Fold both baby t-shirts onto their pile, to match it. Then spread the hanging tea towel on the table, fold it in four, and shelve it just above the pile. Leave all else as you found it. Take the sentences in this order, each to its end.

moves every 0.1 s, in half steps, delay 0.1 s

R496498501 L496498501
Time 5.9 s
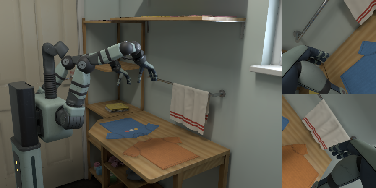C514 R505569612500600500577500564080t513490603i518589604m503590605r489590602e430546590 L471596706500600500422500437081t513510603i518411604m503411605r489410602e384558683

B500498500
B500492499
L499500497 B500483498
B500474497
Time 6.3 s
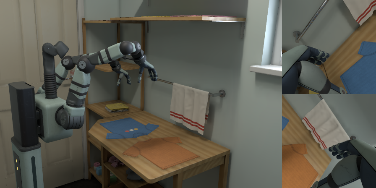C514 R506569611500600499577501564080t513490603i518589604m503590605r489590602e431546589 L472596705500600500422500437081t513510603i518411604m503411605r489410602e385558682

B500466496
B500459495
B500453495
R499500497 B500448494
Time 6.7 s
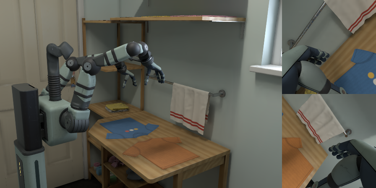C514 R516569597500600500577501563080t513490603i518589604m503590605r489590602e439546577 L483596691500600500421500438081t513510603i518411604m503411605r489410602e394558671

B500443493
B500439493
B500437493
B500435493
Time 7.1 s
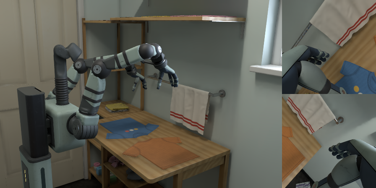C514 R531569575500600500579501562080t513490603i518589604m503590605r489590602e453546557 L500596670500600500420500440081t513510603i518411604m503411605r489410602e410558652

B500435493
B500437493
B500439493
B501442493
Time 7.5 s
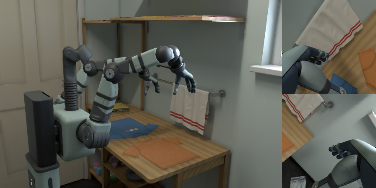C514 R548570550499600500580501560080t513490603i518589604m503590605r489590602e469546534 L519596645500600500419500441081t513510603i518411604m503411605r489410602e428558630

B501447494
B500452494
B500458495
B500465496
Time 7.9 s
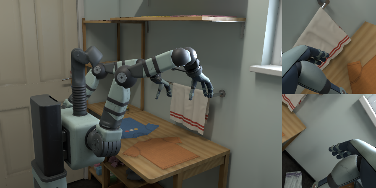C514 R561570529499600500581501559080t513490603i518589604m503590605r489590602e482546515 L534596626500600500418500443081t513510603i518411604m503411605r489410602e443558611

B500474497
B500482498
B500490499
hold
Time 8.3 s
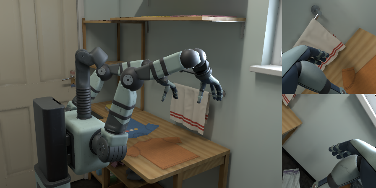C514 R566570520499600500582501558080t513490603i518589604m503590605r489590602e489546505 L540596616500600500418500443081t513510603i518411604m503411605r489410602e450558601

hold
hold
hold
hold
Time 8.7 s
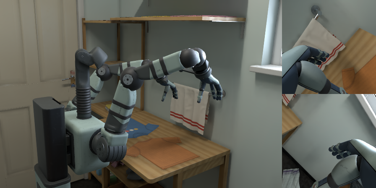C514 R566569520500600500581501558080t513490603i518589604m503590605r489590602e489546504 L540596617500600500418500443081t513510603i518411604m503411605r489410602e451558600

hold
hold
hold
R497510516r500499500 L498508506500502500500t500499500r500501500
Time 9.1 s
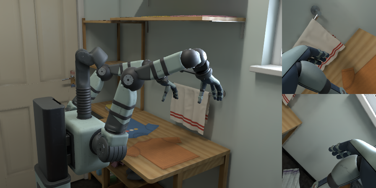C514 R566570520499600500582501558080t513490603i518589604m503590605r489590602e489546504 L540596616500600500418500443081t513510603i518411604m503411605r489410602e451558600

R498522529t500502501i500498501m500498500r500498500e489498532 L502520511500504500500i500502501m500502500r500502500
R501530540t500503501m500499500e486498542 L505528516500506500500t500497501m500501500
R500534544t500511503i500494502m500496501r500497500e491502545 L504528520500506500500m500501500
R499538546499498497500t500502501i500498501m500498500 L504532518500506500500i500502501m500502500r500502500
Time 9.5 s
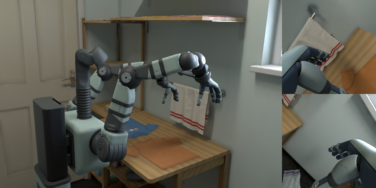C514 R567575526499600500581501558080t513492604i518587605m503588605r490588602e487546509 L541601619500600500416500446081t513509604i518413605m503412605r489412602e451559603

R500542549t500507501i500496501m500497500r500497500 L506534519501508498500t500498500
R501544553t500515502i500491502m500495500 L507536522500508500500t500498501i500501500m500501500r500503500
R502548556500498500500t500501500i500501500m500499500r500498500 L507538523500508500500t500492502i500503501m500502501r500503500
R501552558t500498499i500502499m500497500r500497500 L508542526500508500500t500498500i500499499m500502500r500501500
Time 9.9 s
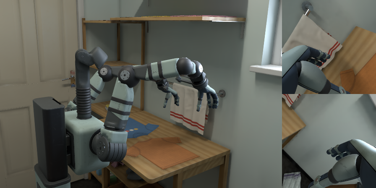C514 R567584537500600499581501559065t512503607i518578607m503584606r490585602e485548521 L543608623500600500413500451079t513506604i518416606m503413605r490414602e452561609

R501556559500498500500t500493498i500505498m500496500r500496500 L508544526498510499500t500497500i500501499m500505500r500504500
R502556562501498498500t500498499i500502499r500496500 L508544526498510499500i500500499r500503500
R502558562501498498500t500501499i500501498m500496499r500496500 L508544526501510498500t500498499m500505500r500505500
R502562562t500503499i500498498m500497499r500497500 L510548527501510498500
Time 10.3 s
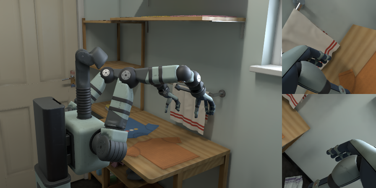C514 R569597550500600500580500560068t512499605i517579607m503580606r490581602e485551531 L546618629500600500410500457071t513502605i517420607m503418605r490418602e453564615

R504566563500498500500i500507498m500496500r500496500e503514528 L509548529500510500500t500497500i500499499m500504500r500504500
R504568563t500502500i500505499m500498500r500496500e502506511 L509548529500510500500i500498499m500501500r500502500
R503566560501498498500t500512500i500495500m500495500r500495500e508506507 L510548527500510500500t500488501i500499500m500503500
R503568560501498498500t500503500i500498500m500499500r500499500e515510512 L510550527500510500500t500499500i500492498m500501500r500501500
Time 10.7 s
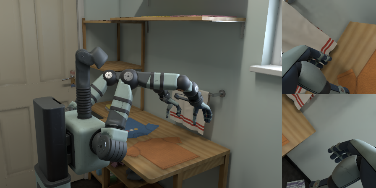C514 R570611563499600500579501561066t513502604i518584605m503576605r490576602e485554538 L549628635500600500407500464065t513499605i517422607m503421605r490422602e455569621

R505570561t500504500i500497500m500496500r500497500e522512510 L511548529500510500500t500497500i500495498m500505500r500504500
R505570559500498500500t500501500i500497499m500496500r500496500e530512506 L511548529501510498500i500500498
R504568556t500503500i500492500m500495500r500495500e535514502 L510548527501510498500t500498500i500507499m500505500r500505500
R502566556501498498500t500503500i500490500m500496500r500496500e539516505 L510548527500510500500
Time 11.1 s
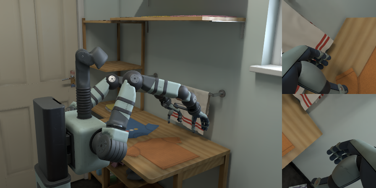C514 R571626576499600500578501562054t513507604i517577605m504572605r490572602e489556539 L551639641500600500404500471060t513495605i517420607m504426605r490425602e458576626

R503568554t500508500i500497501r500497500e541522510 L511546525500510500500t500497500i500506499m500504500r500504500
R504566550501498498500t501522497i500491500m500494499r500497500e545526511 L511544525500510500500
R505566548t500501500i500499500m500498500e543534517 L509544524500510500500i500505500m500504500r500503500
R503562546t500497500i500498499m500497500r500497500e542536519 L509542524500508500500t500498500i500505500
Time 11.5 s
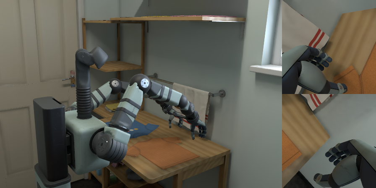C514 R572640588500600500578500563034t513520604i517568606m504567605r490568602e497560540 L554649647499600500402499478051t513492605i517427605m504430605r490429602e461583630

R502560543t500493501i500498500m500498501r500497500e538538524 L507540523501508498500t500494499i500505500r500503500
R503558539t500503500m500500501e531542527 L508536520501508498500t501480497i500511499m500506499
R502556537498500499500t501512498i500493499m500499499r500497500e528546531 L506534519500508500500t499500500i500502500m500503500r500503500
R501552534t500501500i500498500m500498500e528542522 L507532517500508500500t499501500i500501500
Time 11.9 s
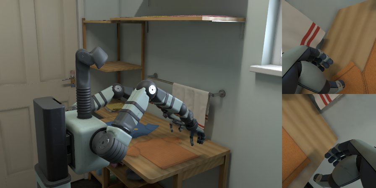C514 R573654597500600500578500563036t513517604i517566606m504565605r490565602e504567545 L556658652500600500401500484034t513482604i517436605m504434605r490432602e464591632

R500548530t500499500i500499500m500499500e530540517 L505530516500506500500t499506501i500499501r500502500
R502542526t499494501i500499500m500498500e526538515 L504526512500504500500
R501534522m500498500e518536517 L503522510501504498500m500501500
R500520513 L500512506
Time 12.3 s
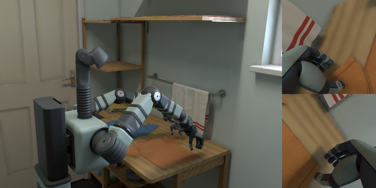C514 R574663604500600499578501563033t513517604i517563605m504564605r490563602e509575549 L558664655500600500401500488039t512486605i517435606m504435605r490434602e466598632

L499502502500502500500
hold
L497500497500500500500
L496500499
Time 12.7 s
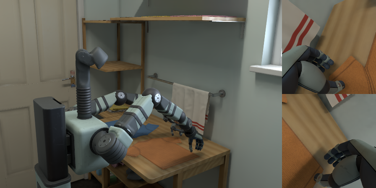C514 R574665605500600500578500563033t512516604i517562605m504562605r490563602e510577550 L558665656500600500401500490038t512486605i517436606m504435605r490434602e467600632

hold
hold
hold
L495496496
R497496497
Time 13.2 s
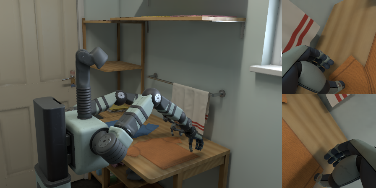C514 R574665605500600499578500563033t512516604i517562605m504562605r490563602e510577550 L558665656500600500401500489038t512486605i517436606m504435605r490434602e467600632

hold
hold
hold
R501502498 L497500497
R501506498 L497506497
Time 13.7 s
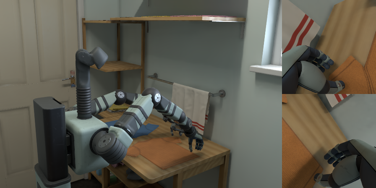C514 R574665605500600500578500563033t512516604i517562605m504562605r490563602e509577550 L558665656500600500401500489038t512486605i517436606m504435605r490434602e467600632

R498510499 L498508499
R498510499 L498510499
R500510500 L497510497
R500510500 L497510497
